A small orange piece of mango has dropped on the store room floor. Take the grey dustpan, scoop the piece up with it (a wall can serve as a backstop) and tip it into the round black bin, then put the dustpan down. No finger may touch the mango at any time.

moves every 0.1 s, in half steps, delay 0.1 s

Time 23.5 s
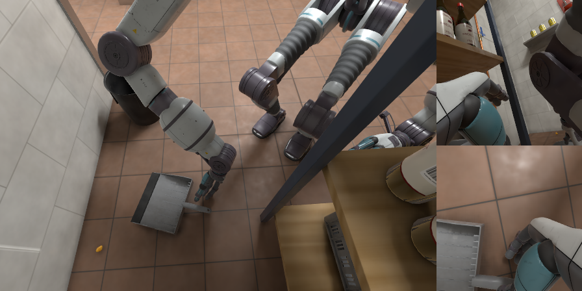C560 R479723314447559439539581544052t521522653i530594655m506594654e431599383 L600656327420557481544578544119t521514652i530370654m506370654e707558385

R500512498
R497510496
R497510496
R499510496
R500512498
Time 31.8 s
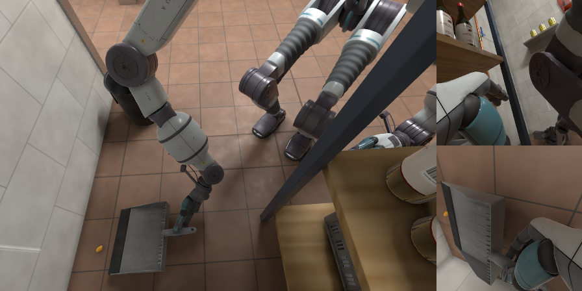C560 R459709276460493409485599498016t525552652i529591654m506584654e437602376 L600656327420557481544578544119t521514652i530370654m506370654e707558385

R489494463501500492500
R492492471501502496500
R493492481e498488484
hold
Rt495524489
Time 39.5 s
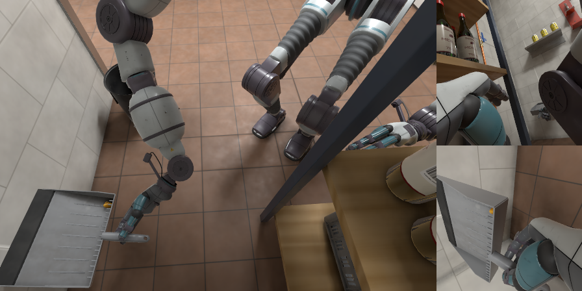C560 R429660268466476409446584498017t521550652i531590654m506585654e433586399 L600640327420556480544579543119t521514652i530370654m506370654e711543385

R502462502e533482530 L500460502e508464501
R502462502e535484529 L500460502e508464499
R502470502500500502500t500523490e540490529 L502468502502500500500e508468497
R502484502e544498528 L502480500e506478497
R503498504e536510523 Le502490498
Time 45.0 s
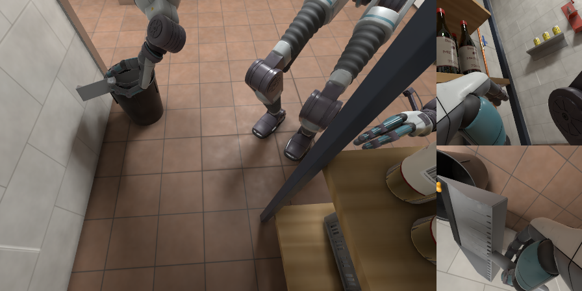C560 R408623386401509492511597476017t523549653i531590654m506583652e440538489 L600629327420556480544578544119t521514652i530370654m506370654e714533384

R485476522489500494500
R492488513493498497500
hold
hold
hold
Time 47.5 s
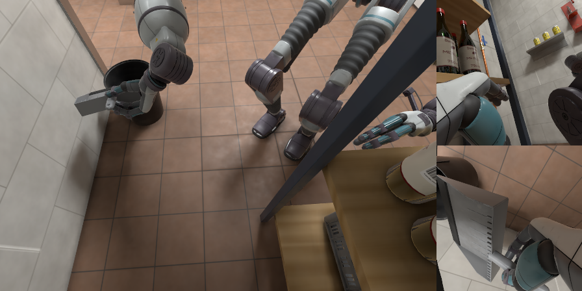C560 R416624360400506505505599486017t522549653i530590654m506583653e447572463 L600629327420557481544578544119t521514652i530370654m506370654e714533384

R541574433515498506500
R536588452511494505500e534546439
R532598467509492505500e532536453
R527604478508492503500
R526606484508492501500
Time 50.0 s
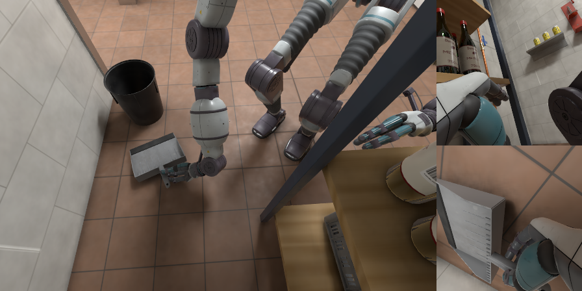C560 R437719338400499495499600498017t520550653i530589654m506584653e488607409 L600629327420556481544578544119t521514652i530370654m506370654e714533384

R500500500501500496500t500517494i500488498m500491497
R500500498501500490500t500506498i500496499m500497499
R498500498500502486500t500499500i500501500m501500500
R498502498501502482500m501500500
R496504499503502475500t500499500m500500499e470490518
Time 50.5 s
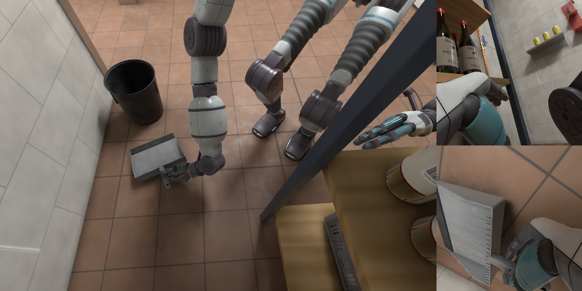C560 R437719338400504495504600498018t520549653i530590654m505585653e486606411 L600629327420556481544578544119t521514652i530370654m506370654e714533384

R496506499502502473500t500499500i500501500m500500499
R492506497502504471500t500497500i500503500m500502500
R493510495502504469500t500490500i500508500m500507501
R489510495502502469500t501483500i500511500m500513501
R491514495502502471500t501479500i500511500m500516500
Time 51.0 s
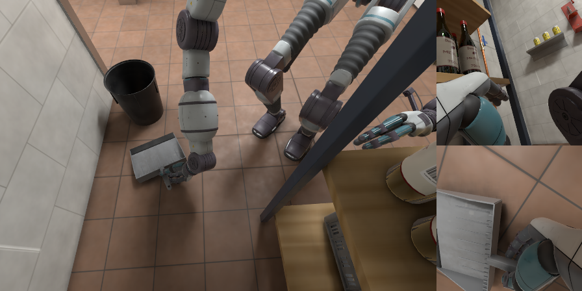C560 R436722338404530498530596499028t520544653i530595654m506590654e480604416 L600629327420556481544578544119t521514652i530370654m506370654e714533384

R489514494502504471500t501484500m500513500
R489514494502504471500i500504500m500508500
R491514495500502474500i500501500m500499500
R495514497501502478500i500499500m500494500
R506510497500502486500i500498500m500493500
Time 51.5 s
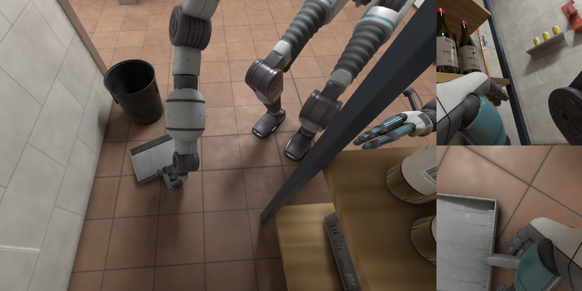C560 R434727336415552500552585500063t521523653i530606654m506607654e474601415 L600629327420556481544578544119t521514652i530370654m506370654e714533384

R520508497501502492500i500497500m500495500
R536506499501500496500i500497500
R546502497i500497501m500499501
R555490500i500497501m500500501
R555474500500500500500i500497500
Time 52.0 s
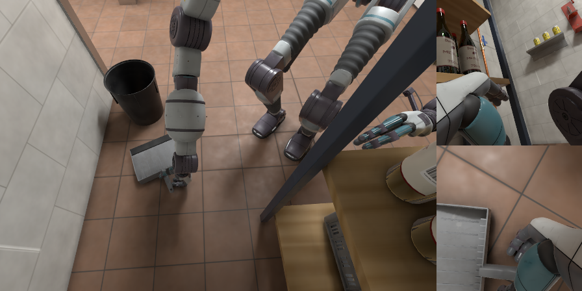C560 R441729336419559501559581500058t521522653i530602654m506598654e476602415 L600629327420556481544578544119t521514652i530370654m506370654e714533384

R538446501i500497500
R522424501i500497500m500499500
R514416500m500498500
R516424500i500497500m500498500
R514438498m500497500
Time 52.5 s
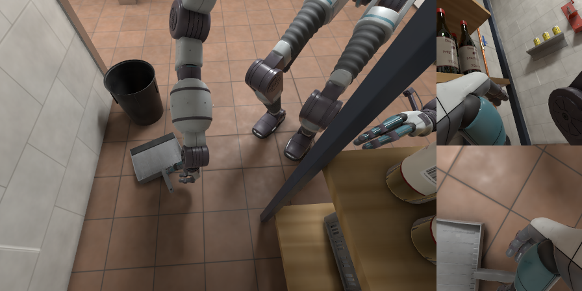C560 R451714336419559501559581500055t521522653i530598655m506598655e473601425 L600629327420556480544578544119t521514652i530370654m506370654e714533384

R510452499i500497500
R506472499m500498500
hold
hold
hold
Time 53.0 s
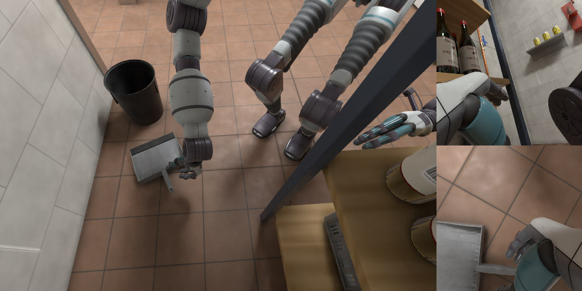C560 R453704336419559501559581499052t521522653i530594655m506595655e471599429 L600629327420556481544578544119t521514652i530370654m506370654e714533384

hold
hold
hold
hold
hold
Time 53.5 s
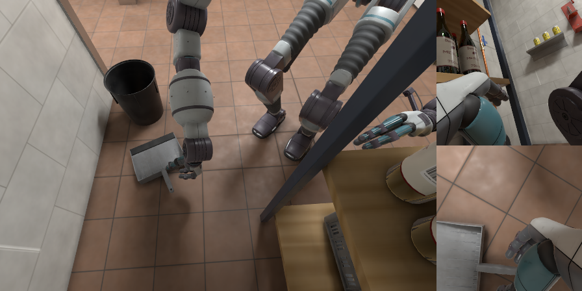C560 R453704336419559501559581500052t521522653i530594655m506594655e471599429 L600629327420556481544578544119t521514652i530370654m506370654e714533384

hold
hold
hold
hold
hold
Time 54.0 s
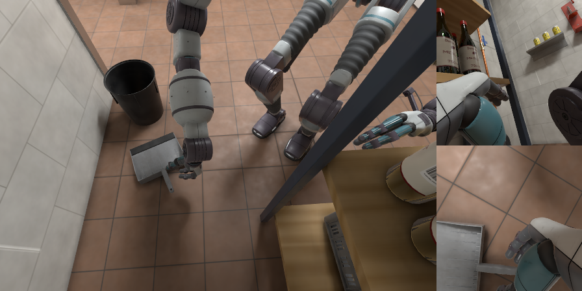C560 R453704336419559501559581500052t521522653i530594655m506594655e471599429 L600629327420556481544578544119t521514652i530370654m506370654e714533384

done
